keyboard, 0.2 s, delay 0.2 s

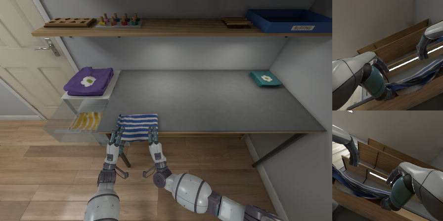R -84 680 417, -20 6 98, -1 -100 6, 53, tips 22 21 153, 29 95 155, 6 93 154. L -256 677 410, 20 5 98, -1 100 -4, 62, tips 21 -18 153, 30 -100 155, 6 -102 155. Base. Head 0 49. Camera 1492, 0 75 66, 100 0 0

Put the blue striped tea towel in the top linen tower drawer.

R> x25 thumb 0 5 0 index 0 -1 0 L> a1 s2 x30 thumb 0 -6 0 index 0 7 0 middle 0 7 0
